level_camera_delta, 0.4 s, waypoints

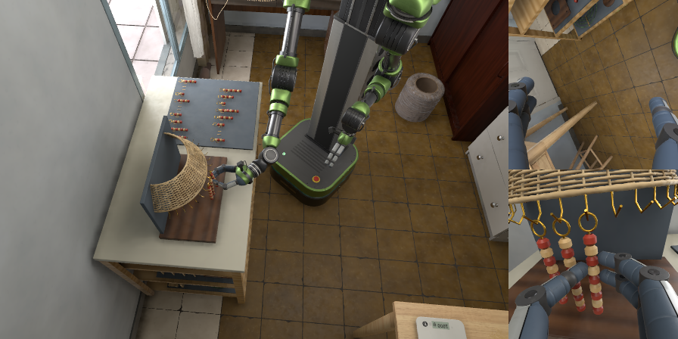R -155 1213 669, -99 10 -8, -8 1 100, 11, tips 0 -14 145, 12 13 147, -12 14 146. L 369 1318 830, -32 85 -42, 51 53 68, 126, tips 0 75 145, 12 -74 147, -12 -74 146. Base. Camera 1340, 0 86 51, 100 0 0

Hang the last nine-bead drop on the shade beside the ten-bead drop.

R508500502499500500502t500498500i500502500m500502500 L500501501500500500500m500500500 B501500500
